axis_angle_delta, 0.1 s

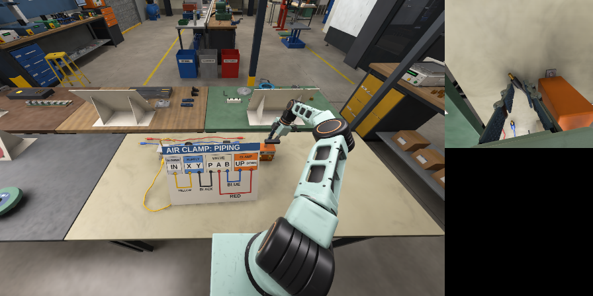R 642 -158 28, -5 29 -96, -98 -18 0, 28. Base. Head 0 49. Camera -2 135 730, 66 0 -75, 0 -100 0

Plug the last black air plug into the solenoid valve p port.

position: 0.0 0.0 0.0; rotation: 0.00 0.00 1.00 2.0
base: 0.0 0.0 0.0
head: -0.1 0.0
